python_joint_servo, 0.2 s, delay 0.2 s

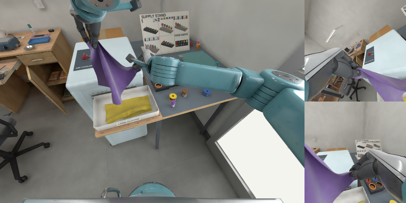R joints 85 18 -82 105 19 -69 121, 573 72 235, 36 64 -68, 93 -28 23, 0, tips 15 39 125, 21 49 125, 5 47 126. L joints 142 22 -118 105 79 -100 116, 527 193 356, 22 24 -95, -64 -69 -32, 0, tips 14 -38 125, 20 -50 125, 5 -48 125. Torso joints 307. Base. Head 0 50. Camera 145 0 518, 64 0 -77, 0 -100 0
right.servo_j([1.478, 0.318, -1.432, 1.832, 0.323, -1.202, 2.120])
right.gripper.move(0.000)
right.move_thumb(0.015, 0.039, 0.125)
right.move_index(0.021, 0.049, 0.125)
right.move_middle(0.005, 0.047, 0.126)
left.servo_j([2.486, 0.375, -2.060, 1.826, 1.387, -1.750, 2.032])
left.gripper.move(0.000)
left.move_thumb(0.014, -0.038, 0.125)
left.move_index(0.020, -0.050, 0.125)
left.move_middle(0.005, -0.048, 0.125)
torso.move(0.307)
base.move(0.000, 0.000, 0.000)
head.move(0.002, 0.879)

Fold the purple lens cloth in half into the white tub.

right.servo_j([1.597, 0.336, -1.454, 1.841, 0.474, -1.216, 1.949])
right.move_thumb(0.017, 0.059, 0.118)
right.move_index(0.020, 0.038, 0.121)
right.move_middle(0.005, 0.042, 0.122)
left.servo_j([2.513, 0.477, -2.049, 1.949, 1.333, -1.681, 1.968])
left.move_thumb(0.017, -0.058, 0.118)
left.move_index(0.020, -0.037, 0.121)
left.move_middle(0.005, -0.043, 0.123)
head.move(0.000, 0.879)
